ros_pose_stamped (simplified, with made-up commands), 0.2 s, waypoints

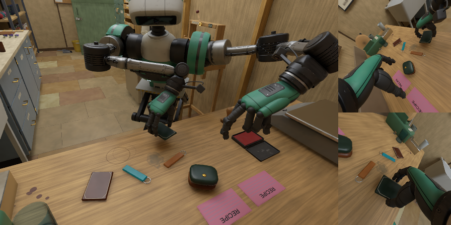R 441 144 60, 1 0 -100, 88 -47 1, 61, tips 15 5 124, 23 81 126, 7 81 125, -10 43 56, -22 42 51. L 556 400 200, 0 0 -100, -42 91 0, 96, tips 15 9 124, 24 -102 126, 6 -103 126, -10 -40 66, -22 -39 59. Camera 957 305 462, -82 -22 -52, -28 96 5
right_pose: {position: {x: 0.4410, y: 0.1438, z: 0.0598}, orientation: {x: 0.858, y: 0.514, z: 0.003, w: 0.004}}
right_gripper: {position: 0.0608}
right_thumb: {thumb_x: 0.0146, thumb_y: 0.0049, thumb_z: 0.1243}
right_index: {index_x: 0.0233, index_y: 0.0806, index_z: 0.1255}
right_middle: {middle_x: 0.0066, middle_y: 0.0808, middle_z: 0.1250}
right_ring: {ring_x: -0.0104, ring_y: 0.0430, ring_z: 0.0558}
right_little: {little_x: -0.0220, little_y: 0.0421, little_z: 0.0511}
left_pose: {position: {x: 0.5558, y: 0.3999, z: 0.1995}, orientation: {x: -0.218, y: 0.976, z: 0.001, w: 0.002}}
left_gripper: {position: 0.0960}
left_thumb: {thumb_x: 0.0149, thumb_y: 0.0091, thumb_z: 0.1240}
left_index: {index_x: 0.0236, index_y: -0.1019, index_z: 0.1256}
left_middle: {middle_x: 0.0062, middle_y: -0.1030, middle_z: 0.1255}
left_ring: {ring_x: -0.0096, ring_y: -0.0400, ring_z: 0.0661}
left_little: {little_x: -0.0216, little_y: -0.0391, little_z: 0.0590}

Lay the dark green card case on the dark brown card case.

right_pose: {position: {x: 0.4469, y: 0.1410, z: 0.0694}, orientation: {x: 0.858, y: 0.514, z: 0.003, w: 0.005}}
right_gripper: {position: 0.0459}
right_thumb: {thumb_x: 0.0148, thumb_y: 0.0142, thumb_z: 0.1243}
right_index: {index_x: 0.0229, index_y: 0.0764, index_z: 0.1253}
right_middle: {middle_x: 0.0066, middle_y: 0.0769, middle_z: 0.1242}
right_ring: {ring_x: -0.0106, ring_y: 0.0434, ring_z: 0.0555}
right_little: {little_x: -0.0213, little_y: 0.0412, little_z: 0.0508}
left_pose: {position: {x: 0.5559, y: 0.3999, z: 0.1995}, orientation: {x: -0.217, y: 0.976, z: 0.001, w: 0.002}}
left_thumb: {thumb_x: 0.0149, thumb_y: 0.0100, thumb_z: 0.1236}
left_index: {index_x: 0.0237, index_y: -0.1033, index_z: 0.1255}
left_middle: {middle_x: 0.0061, middle_y: -0.1032, middle_z: 0.1255}
left_ring: {ring_x: -0.0096, ring_y: -0.0400, ring_z: 0.0662}
left_little: {little_x: -0.0214, little_y: -0.0391, little_z: 0.0587}
